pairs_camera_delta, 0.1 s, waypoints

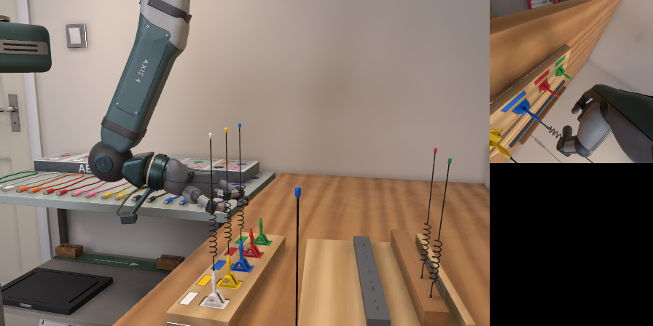R -14 75 803, 72 35 -59, 65 -7 75, 17, tips 17 25 106, 17 70 108, 6 43 74. Base. Camera 342, -1 -98 -19

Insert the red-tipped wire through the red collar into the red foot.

position x=+22 y=-7 z=+35 rotation rx=+1.7 ry=-2.5 rz=+0.4 grip=-1 thumb thumb_x=-1 thumb_y=+0 thumb_z=+0 index index_x=+0 index_y=+0 index_z=+0 middle middle_x=-1 middle_y=+0 middle_z=+0 | base forward=+1 left=+0 turn_left=+0.0
